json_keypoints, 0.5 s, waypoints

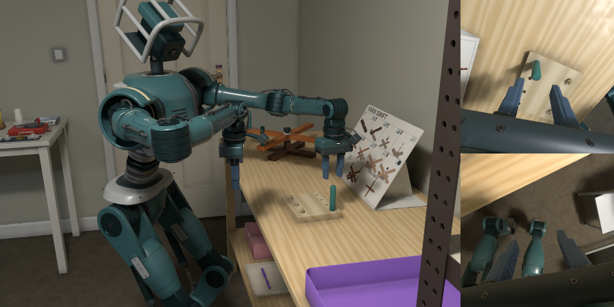R 332 -122 172, 0 1 -100, 33 -95 -1, 58. L 582 79 146, 0 0 -100, -74 -68 0, 40. Base. Camera 781 -1296 659, -35 89 -31, 93 36 -3
{"right": {"points": [331.9, -122.6, 291.5, 319.3, -85.1, 171.8, 344.7, -158.5, 171.3]}, "left": {"points": [581.9, 79.4, 266.3, 559.5, 59.0, 146.4, 603.5, 99.5, 146.2]}, "base": [0.0, 0.0, 0.000]}

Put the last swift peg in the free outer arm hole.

{"right": {"points": [331.8, -122.0, 291.7, 319.3, -84.7, 171.9, 344.6, -158.0, 171.6]}, "left": {"points": [583.9, 80.1, 204.5, 562.5, 58.9, 84.6, 606.4, 99.4, 84.5]}, "base": [-0.1, 0.0, 0.000]}
